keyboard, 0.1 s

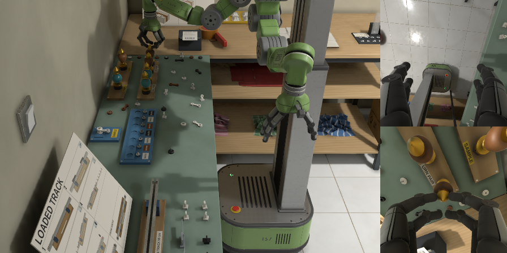R -190 916 2062, -1 100 0, -90 -1 43, 17, tips 18 -17 131, 18 16 131, -18 9 129, -18 -10 129. L 296 807 1162, 0 100 0, -100 0 -7, 126, tips 18 74 147, 18 -74 147, -18 -74 147, -18 74 147. Base. Camera 1016, 0 56 83, 100 1 0

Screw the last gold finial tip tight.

R> z2 thumb 0 -2 0 index 0 2 0 middle 0 2 0 ring 0 -1 0
